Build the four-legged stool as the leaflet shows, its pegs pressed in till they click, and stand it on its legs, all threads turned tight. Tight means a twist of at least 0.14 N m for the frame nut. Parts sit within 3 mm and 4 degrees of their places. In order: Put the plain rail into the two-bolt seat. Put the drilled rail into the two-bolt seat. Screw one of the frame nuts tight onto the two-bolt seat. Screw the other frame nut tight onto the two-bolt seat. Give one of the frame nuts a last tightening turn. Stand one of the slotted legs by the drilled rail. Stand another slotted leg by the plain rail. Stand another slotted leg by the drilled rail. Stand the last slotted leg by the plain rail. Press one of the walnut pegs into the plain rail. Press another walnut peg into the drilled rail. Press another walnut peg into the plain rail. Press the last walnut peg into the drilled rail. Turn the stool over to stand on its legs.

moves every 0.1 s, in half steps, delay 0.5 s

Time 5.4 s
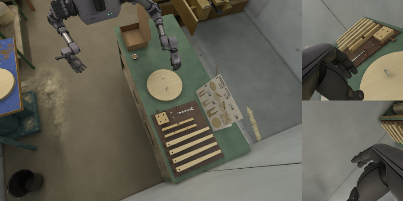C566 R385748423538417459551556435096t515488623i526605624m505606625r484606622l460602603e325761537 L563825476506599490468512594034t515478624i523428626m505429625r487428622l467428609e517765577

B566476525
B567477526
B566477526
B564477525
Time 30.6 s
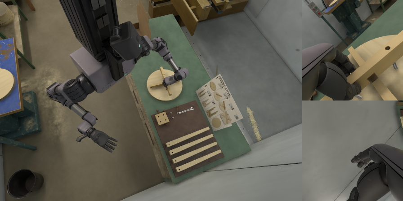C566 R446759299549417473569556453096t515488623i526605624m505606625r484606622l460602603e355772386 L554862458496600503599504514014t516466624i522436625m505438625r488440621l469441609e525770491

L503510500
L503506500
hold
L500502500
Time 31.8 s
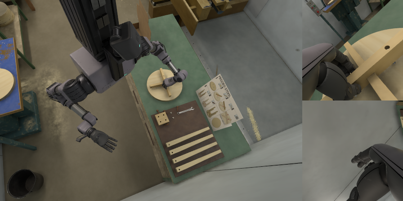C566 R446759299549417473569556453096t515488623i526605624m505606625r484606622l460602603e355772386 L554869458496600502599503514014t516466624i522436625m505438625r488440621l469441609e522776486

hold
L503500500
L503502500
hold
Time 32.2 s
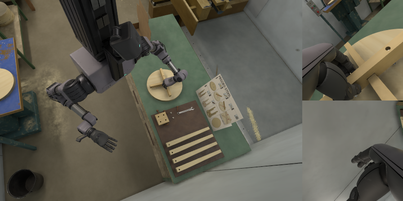C566 R446759299549417473569556453096t515488623i526605624m505606625r484606622l460602603e354772386 L554868458497600502599503514014t516466624i522436625m505438625r488440621l469441609e522775487

L500500500
L499500499
L497502500
hold
L503500500
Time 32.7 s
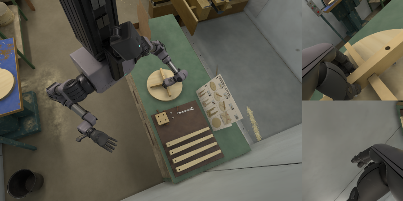C566 R446759299549417473569556453096t515488623i526605624m505606625r484606622l460602603e354772386 L554868458496600502599503514014t516466624i522436625m505438625r488440621l469441609e523775487

hold
L504500501
L503500500
L500500500
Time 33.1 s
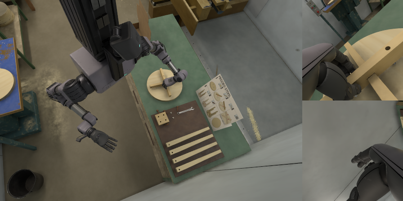C566 R446759299549417473569556453096t515488623i526605624m505606625r484606622l460602603e355772386 L553868458496600502599503514014t515466624i522436625m505438625r488440621l469441609e522775487

L499500499
L497500500
hold
L503500500
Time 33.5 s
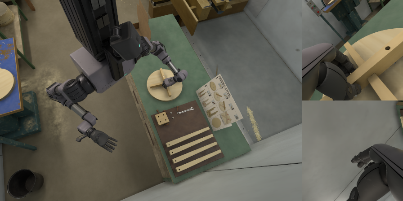C566 R446759299549417473569556453096t515488623i526605624m505606625r484606622l460602603e355772386 L554869458496600502599503514014t516466624i522436625m505438625r488440621l469441609e522776486

hold
L504500501t503468486i498521492m500512495
L503500500
L500500500
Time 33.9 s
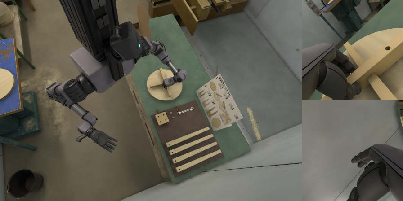C566 R446759299549417473569556453096t515488623i526605624m505606625r484606622l460602603e355772386 L553869458496600502599503514014t515466624i522436625m505438625r488440621l469441609e522776486

hold
hold
L500506500501502501500
L500512500
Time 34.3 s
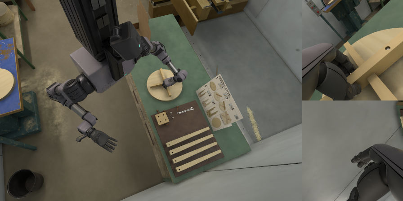C566 R446759299549417473569556453096t515488623i526605624m505606625r484606622l460602603e355772386 L554869458496600502599503514014t516466624i522436625m505438625r488440621l469441609e522776486

L501514499
L501512501
L500508500
hold
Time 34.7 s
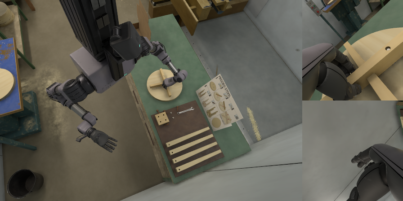C566 R446759299549417473569556453096t515488623i526605624m505606625r484606622l460602603e355772386 L554869458496600502599503514014t515467624i522437625m505439625r488441621l469441609e522776486

hold
hold
L501500501501502499500
L501500501503502497500
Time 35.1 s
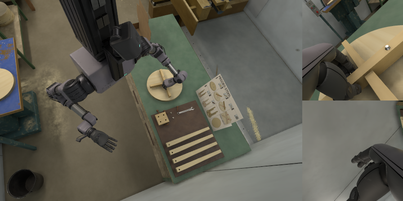C566 R446759299549417473569556453096t515488623i526605624m505606625r484606622l460602603e355772386 L554872458496600502599504514014t515467624i522437625m505439625r488441621l469441609e522779483

L500504500
L500506500
hold
hold
L501502501t502475490i499516494m500509496r500503499
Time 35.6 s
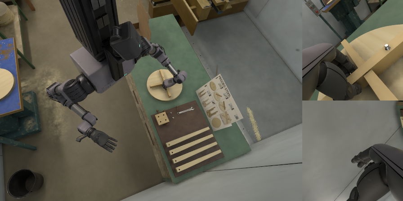C566 R446759299549417473569556453096t515488623i526605624m505606625r484606622l460602603e355772386 L554872458496600503599503513014t515467624i522437625m505439625r488441621l469441609e521779482

Lt500491498i500505499m500503499r500501500
Lt500501500i500499500m500499500r500499500
Ll500499500
Lt500501500m500499500r500499500l500498500
Li500500499r500499500
Lt500503500i500498500m500497500r500497500l499496500
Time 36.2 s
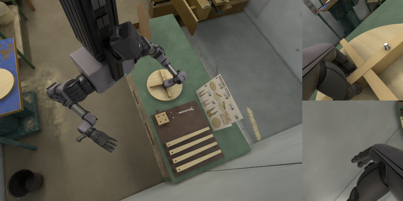C566 R446759299549417473569556453096t515488623i526605624m505606625r484606622l460602603e355772386 L554873458497600504599503513014t516467624i522437625m505439625r488441621l469441609e521780482

Lt500508500i501493500m500493500r499492500l498492500
Lt500509500i501490500m500491500r499490500l498491500
Li501494500m500495500l498492500
Li500499500
Li500503500
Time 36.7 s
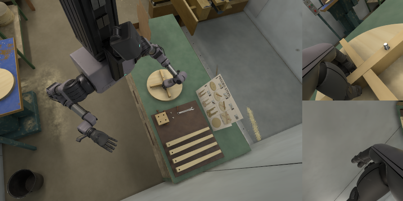C566 R446759299549417473569556453096t515488623i526605624m505606625r484606622l460602603e355772386 L554874458497600504599502513019t515469625i522434625m505436625r488439621l469440609e521780482

L500496500
L500476500
L500454500t500499500
L501444501
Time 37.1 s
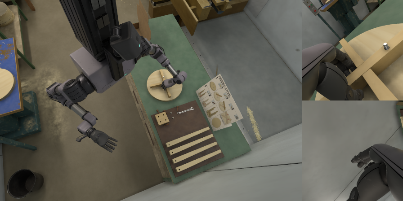C566 R446759299549417473569556453096t515488623i526605624m505606625r484606622l460602603e355772386 L554874458497600504599502513035t515477625i523425625m505428625r487429621l467430609e521780482

L500448500
L500468500
hold
hold
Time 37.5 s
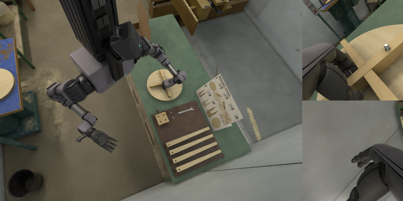C566 R446759299549417473569556453096t515488623i526605624m505606625r484606622l460602603e354772386 L554871458497600504599502513035t515478624i523428625m505429625r487428621l467428609e521778484

hold
L500500500
Lt499504501i500495502m500504498r500501500
Lt499514502i501485503m500517487r501511495l501506499
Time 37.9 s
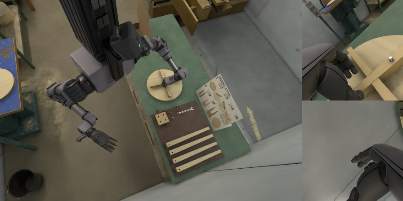C566 R446759299549417473569556453096t515488623i526605624m505606625r484606622l460602603e354772386 L554861458497600504599502513034t515478624i523428625m505429625r487428621l467428609e524770492

Lt499526501i502475501m500526469r502529475l505522490
Lt500529498i502474498m500523460r502531455l506532472
Lt501521496i502482496m500510468r501517457l505527459
Lt501511497m500502480r500504474l501510464
Lr500499488l500502481
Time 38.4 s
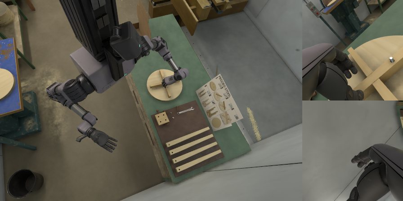C566 R446759299549417473569556453096t515488623i526605624m505606625r484606622l460602603e355772386 L554861458497600504599502513035t515478625i523427626m505429625r487428621l467428609e525769492

Lm500500495l500499492
L500500494501494499500t500498501i500501500m500500498r500499496l500500496
L506500460503472494500t500494501i500504500
L512498427507448490500t500490502i500506500r500500499l500500499
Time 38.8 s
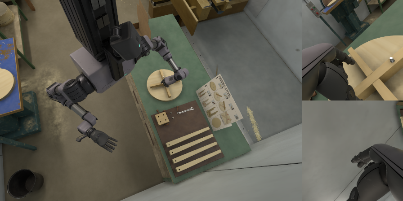C566 R446759299549417473569556453096t515488623i526605624m505606625r484606622l460602603e355772386 L554861458497600504599502513066t515509624i525399626m505457584r489461579l473461581e525769492

L515498413507436490500t500489501i500506499
L513498412507434490500t500489500
L511500417507434490500i500505497
L514500417504432490500t500496496i500507493
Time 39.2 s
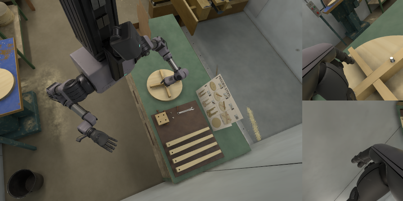C566 R446759299549417473569556453096t515488623i526605624m505606625r484606622l460602603e355772386 L554861457497600504599502515069t515512623i525399626m505457574r489460567l473462561e525769492

L514500420502432490500t500494492i500509489
L512500424500434492500t500492488i500509486
L514502425497432491500t500491487i500509491
L514504428497432491500t500490491i499510495
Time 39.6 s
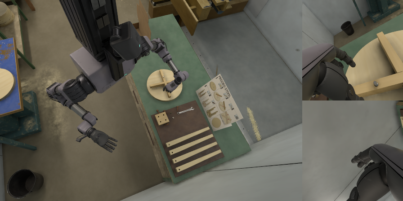C566 R446759299549417473569556453096t515488623i526605624m505606625r484606622l460602603e355772386 L557861440501599510583493555051t515499626i525409626m505457574r489460566l473462559e524772489

L511510434496434493500t500490496i499510499
L509518435493434493500t500490498
L509522441490434493500t500495500i500505500
L509524444490434493500t500498500i500504500
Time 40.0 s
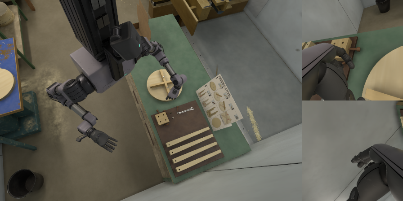C566 R446759299549417473569556453096t515488623i526605624m505606625r484606622l460602603e355772387 L560861423501599514545487588037t516490617i524420615m505457574r489460566l473462559e518778485

L508528445489434494500
L506532446489438494500t500499500
L502544462493454496500t500497500
L500554477496472496500t500496500
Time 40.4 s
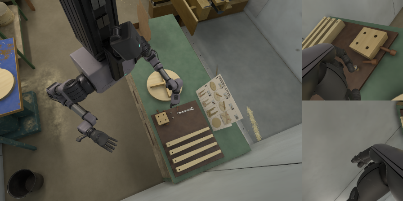C566 R446759299549417473569556453096t515488623i526605624m505606625r484606622l460602603e355772387 L563863408499599511496489599019t516478609i523432610m505457574r489460566l473462559e507787477

L500536492t500499499i500502499
L500514497t500496498i499505498m500500498r500500498l500500499
Lt500499500i500501500m500500501r500500501l500501500
L499500501500500500500t500498499i500502499m500500499r500500499l500500499
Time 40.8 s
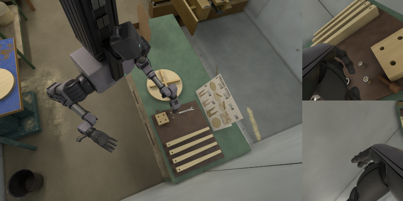C566 R446759299549417473569556453096t515488623i526605624m505606625r484606622l460602603e355772387 L565869395499600502448497586015t516476609i522435610m505457574r489460566l473462559e494795462

L499502501t500500501i500497501m500500501r500500501l500500501
L501518501
L501532501
L500532500
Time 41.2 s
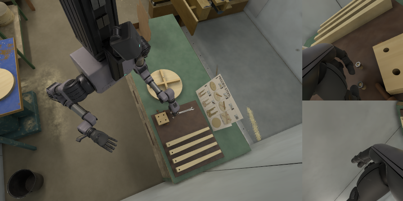C566 R446759299549417473569556453096t515488623i526605624m505606625r484606622l460602603e355772386 L565876392500600500438500579010t516472608i522438609m505457574r489460566l473462559e491797455

L500526500
hold
L499504501
hold
